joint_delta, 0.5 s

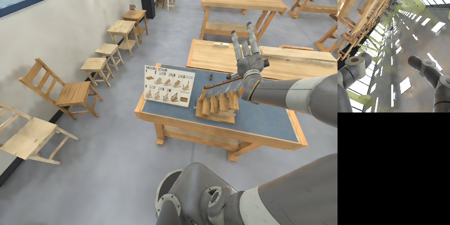R joints 4 10 24 125 4 -53 -21, 701 249 532, 90 44 2, -29 54 79, 61, tips 0 -50 176, 30 125 157, 0 35 178, -30 125 157. Torso joints 871. Base. Camera -5 200 866, 42 33 -84, 62 -78 0

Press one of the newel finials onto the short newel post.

R500506500496499499499478t500515499i500499500m500497500r500500499 B508500500
